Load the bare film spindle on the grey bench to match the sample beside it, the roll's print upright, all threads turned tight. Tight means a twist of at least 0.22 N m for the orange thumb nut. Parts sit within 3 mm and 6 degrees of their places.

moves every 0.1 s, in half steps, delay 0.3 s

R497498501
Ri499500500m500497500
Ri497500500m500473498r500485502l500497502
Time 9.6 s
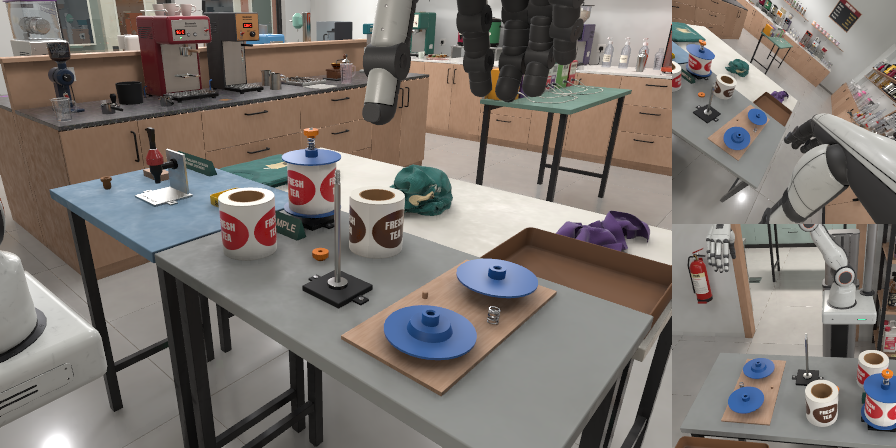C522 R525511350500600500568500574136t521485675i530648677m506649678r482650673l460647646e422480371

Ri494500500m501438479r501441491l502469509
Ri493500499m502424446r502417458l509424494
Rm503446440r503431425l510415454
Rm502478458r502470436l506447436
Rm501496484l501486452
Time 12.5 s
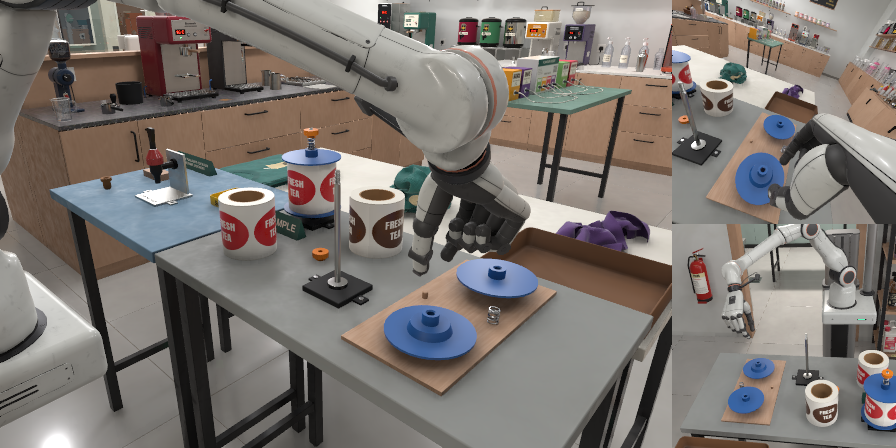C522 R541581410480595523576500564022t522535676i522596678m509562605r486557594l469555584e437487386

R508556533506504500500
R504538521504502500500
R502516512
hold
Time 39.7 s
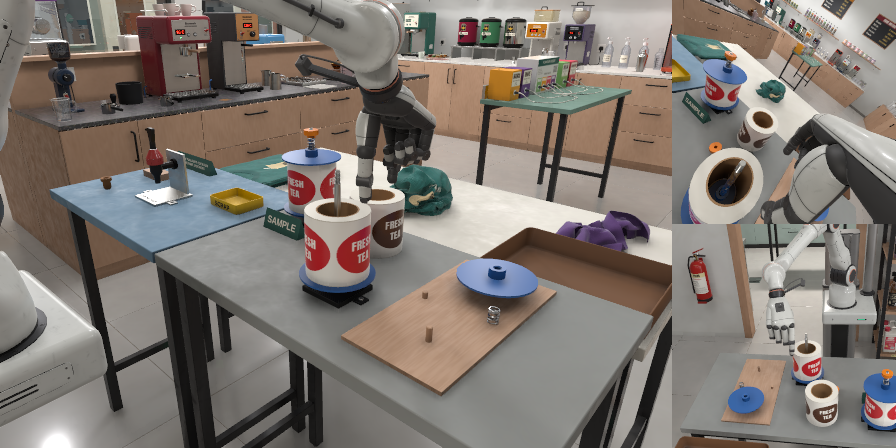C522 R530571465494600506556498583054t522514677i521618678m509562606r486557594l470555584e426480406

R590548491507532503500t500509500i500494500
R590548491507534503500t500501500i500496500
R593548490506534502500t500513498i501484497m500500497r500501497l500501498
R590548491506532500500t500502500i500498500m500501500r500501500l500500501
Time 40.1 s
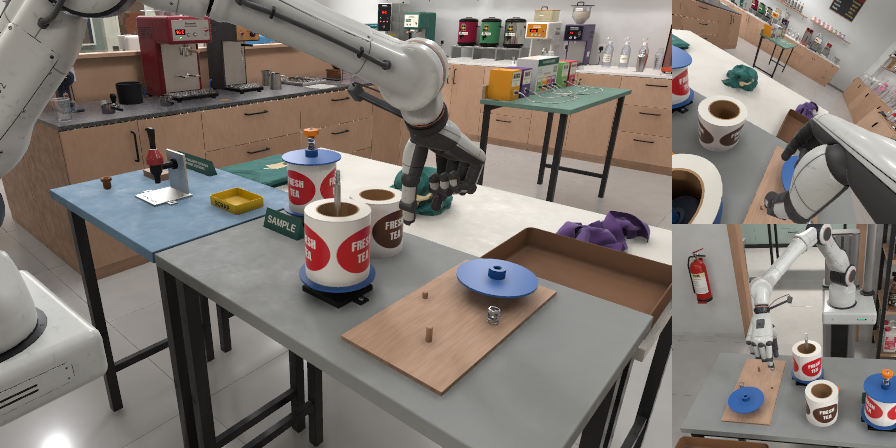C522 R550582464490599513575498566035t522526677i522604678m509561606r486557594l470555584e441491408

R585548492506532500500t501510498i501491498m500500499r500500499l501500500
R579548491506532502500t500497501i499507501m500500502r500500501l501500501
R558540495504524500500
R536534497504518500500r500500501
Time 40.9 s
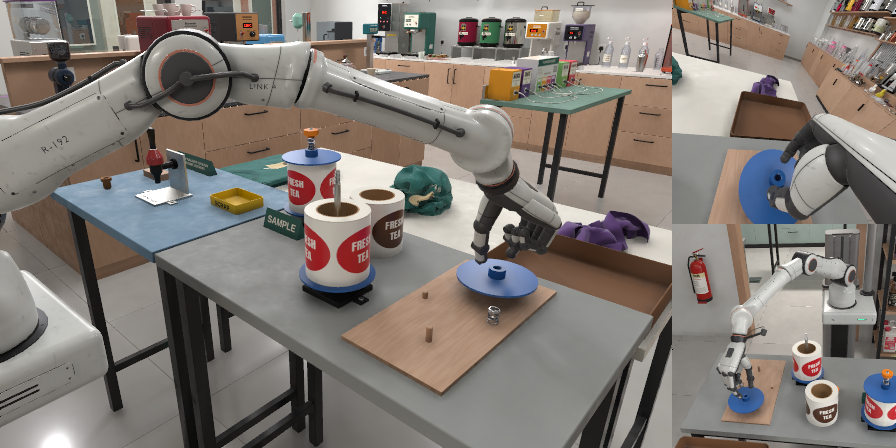C522 R582602461490596525595501531027t522532677i522601678m509562606r486557594l470556584e460516410

R498498499
hold
R498506499t500507500i500495500
R498518499t500512500i500490500
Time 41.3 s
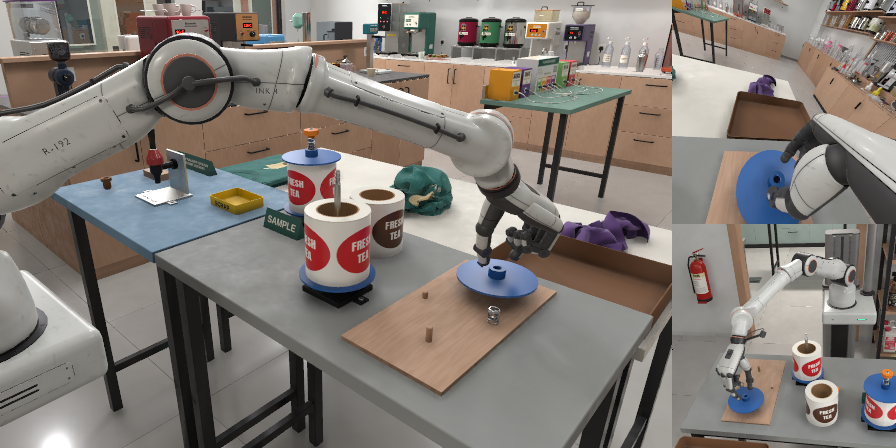C522 R583602461492596525595500531027t522532677i522601678m509562606r486557594l470556584e459516410

R498526499t500513500i500488500
R498526499t499510500i500489500
R496520498499502497500t500504499i500496499m500500499r500500499
R498520499t499504498i500498498m500500497r500500497l500500498
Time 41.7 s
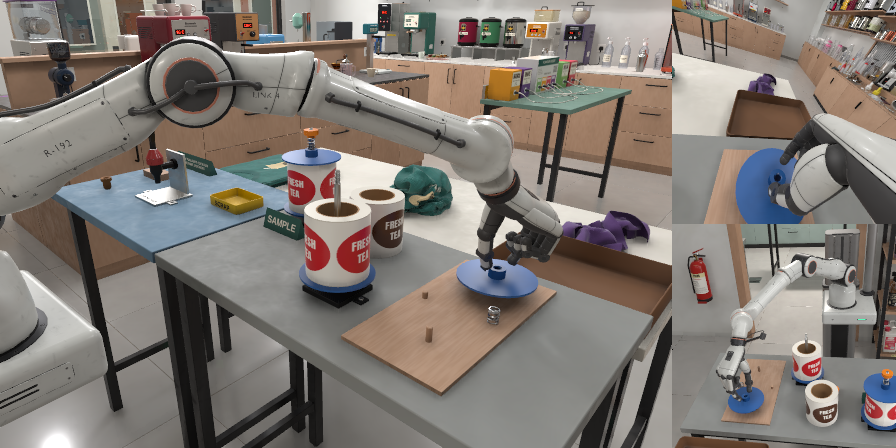C522 R583606461492596525595500531013t522542677i522592678m509561605r486557594l470556584e460518411

R497518501500500500500t499505498m500500496r500500496l500500497
Rt500506498m500500496r500500496l500501497
Rt500508498i500497499m500500496r500501497l500501497
Rt500509498i501494499m500500496r500501497
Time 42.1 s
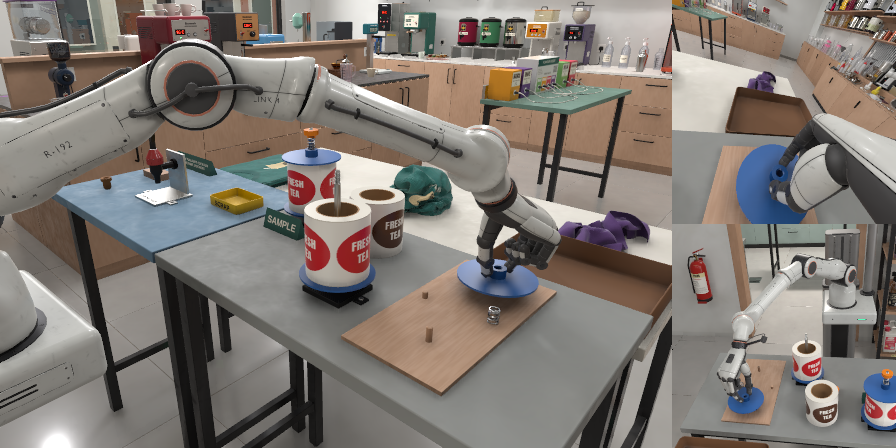C522 R583608461492597525595500531012t522542677i522589677m509562603r486557591l470556582e460518411

Rt500510498l501500498
R498494499t500511497i501493498m500500498r500501498
R497478501t500513497i501491498m500500498r499501498l500500498
R497462501t501513497i501490497m500500498r499501498
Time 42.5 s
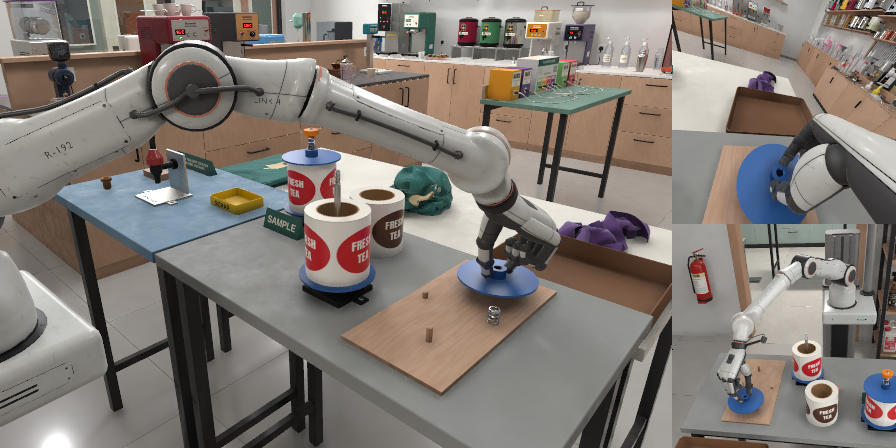C522 R583608461492597525595500531011t522542676i522589677m509562598r486558588l470557579e460518411

R498452499t502513497i502488497m500500498r500501498l500501498
R492452499t501514496i502486496m500500498
R480454501500496500500t501515496i502485496r500501498
R462448504500494500500
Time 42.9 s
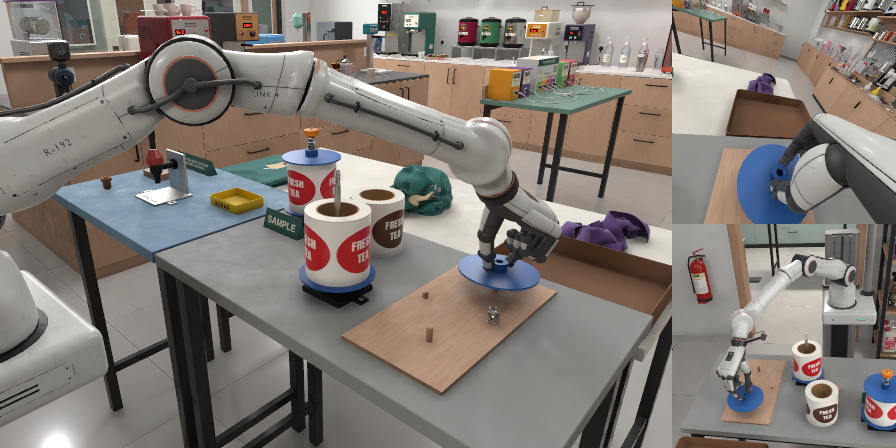C522 R583603461492597525595500531010t522544676i522590678m509562596r486559585l469557577e459516410

R446434506500492500500t502517495i503483495m500501498l501500499
R435424506500490500500t502518495i503482494r500500498
R429422506499488502500t502520495i503481494m500501498l500501498
R426424507499488502500
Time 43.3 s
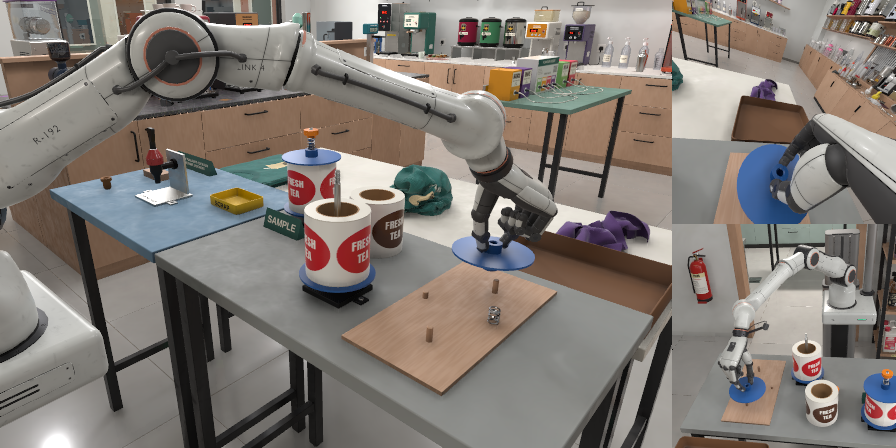C522 R576591462492597525594499534010t522544676i522589678m509562594r486560584l469558576e453505410

R426424507499488502500t502522494i503480494m500500498r499501498
R424426506499488502500t502522493i503479493l500500499
R422428505498488504500t502523492i503477492m500500498
R422430507500490504500
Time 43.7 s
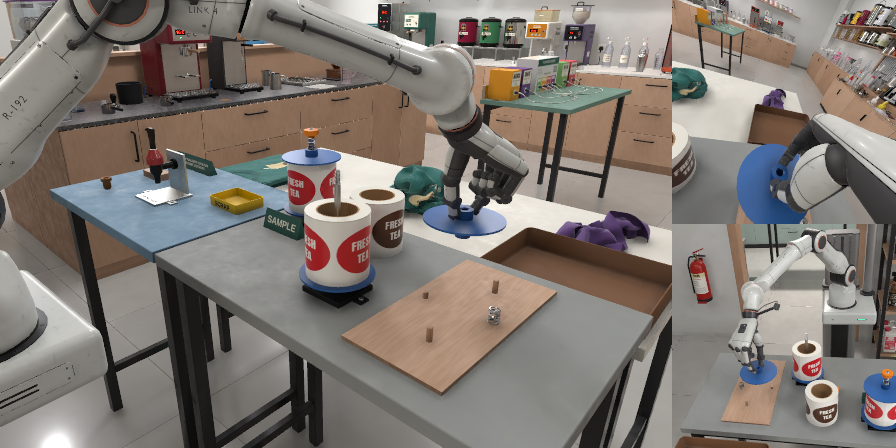C522 R560575463491597524591498542010t522544677i522589678m509563592r486560582l469559574e440490408

R419430508501488503500m500501498r500501498l501501499
R417432507499488502500
R415434507498488504500
R413440506498488504500
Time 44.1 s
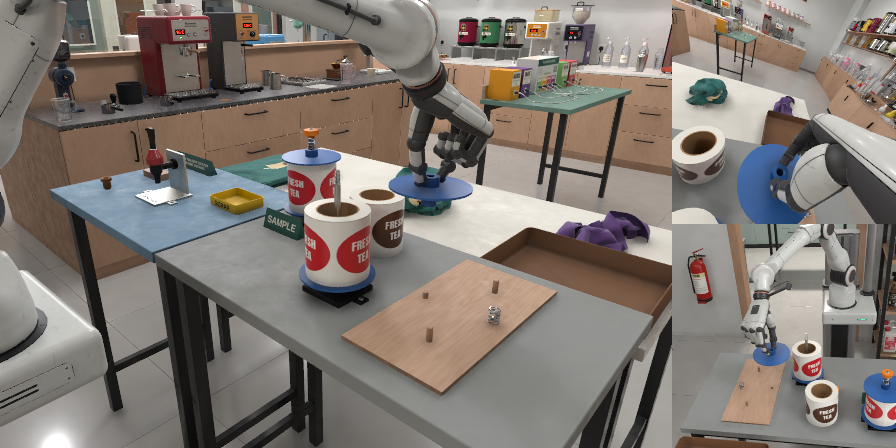C522 R543560465489597523587498548010t522545676i522589678m510564590r485560580l469559573e425479405

R411444507499488502500
R410454509499488502500
R408468508500490504500
R422488505500490504500
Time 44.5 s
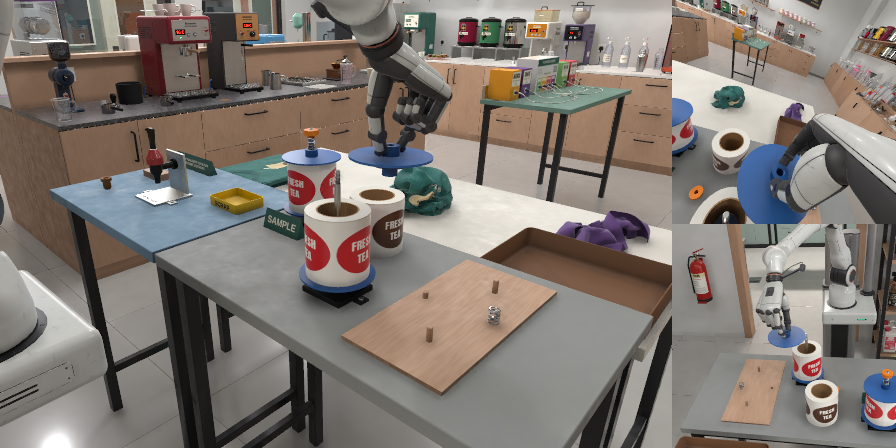C522 R525547467487597522583498555010t522545676i522589678m510564589r486561580l469560572e410472402

R445506503499492502500
R469514502
R487508501
R496500498501498503500
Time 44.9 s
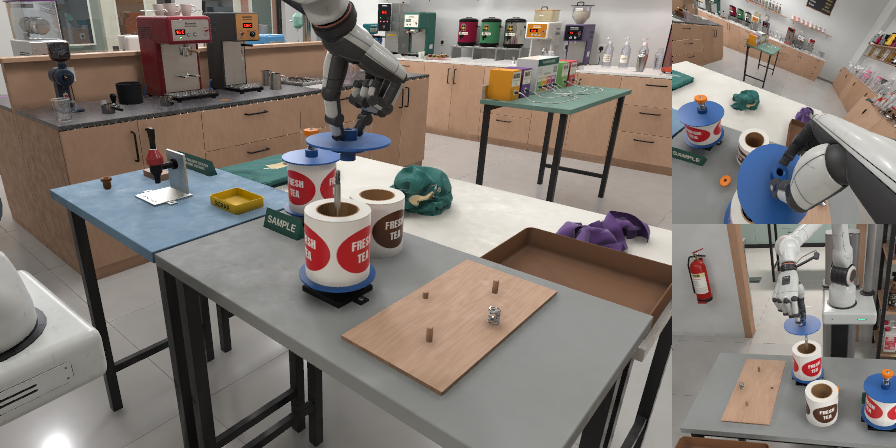C522 R508544468486597521580499560010t522545676i522589678m510564589r486561580l469560572e397468399

hold
hold
R495506496503500499500
R490516492505500498500
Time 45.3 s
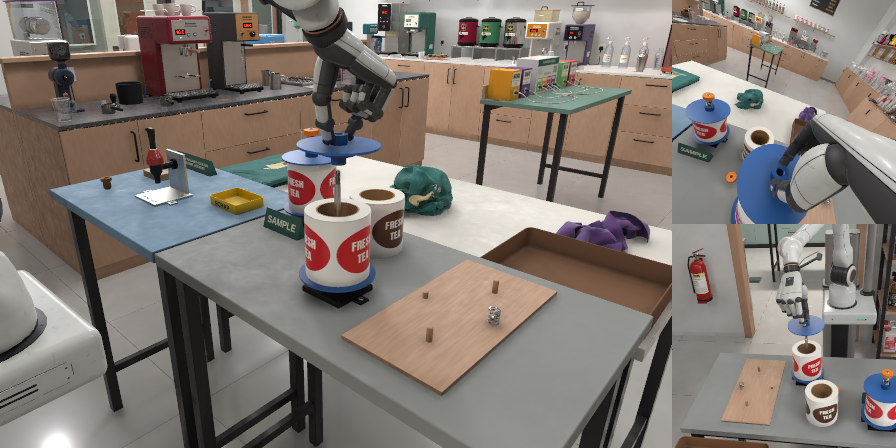C522 R507546468485597521579499561010t522545676i522589678m510564589r486561580l469560572e397468399

R492524493505502498500
R497528497
R498530499
R499532497
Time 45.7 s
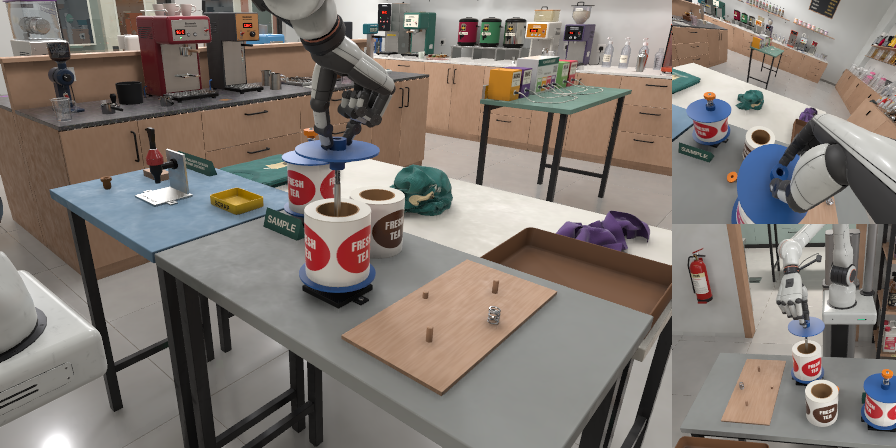C522 R506549468486596523579497561010t522545676i522589678m510564589r486561580l469560572e395468399

R498534499
R499544497
R498556499
R498564499
